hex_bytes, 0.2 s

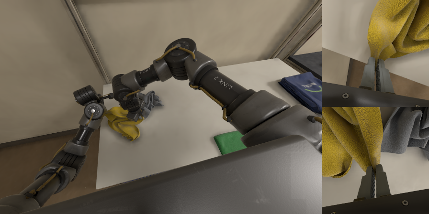R -122 595 356, 5 98 20, 38 -21 90, 5. L -337 586 386, -6 97 24, 25 25 -94, 5. Base. Head -14 54. Camera 1525, 0 81 58, 100 0 0

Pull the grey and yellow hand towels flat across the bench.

7A487272873B857672F367E084466593981D84FF18800800800800800
